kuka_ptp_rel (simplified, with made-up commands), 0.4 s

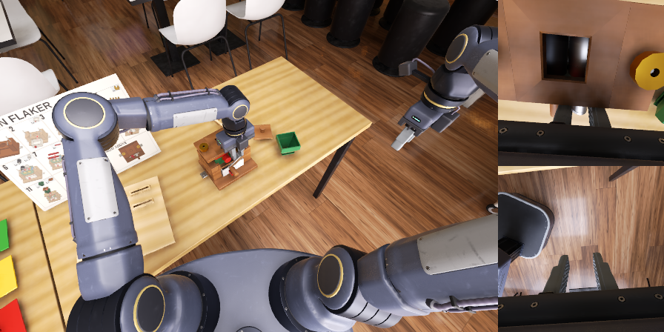R joints 18 0 -4 98 -19 75 -48, 347 -415 299, 0 0 -100, 49 -87 0, 32. L joints 1 66 48 84 -64 74 -84, 492 -18 101, 0 0 -100, 50 -87 0, 18. Torso joints 493. Base. Camera 41 -9 733, 53 -6 -84, -11 -99 0

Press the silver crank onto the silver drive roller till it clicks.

L: PTP_REL {A1 0.11, A2 0.23, A3 -0.26, A4 0.22, A5 -0.24, A6 -0.43, A7 0.14}
L: GRIP(17.4)
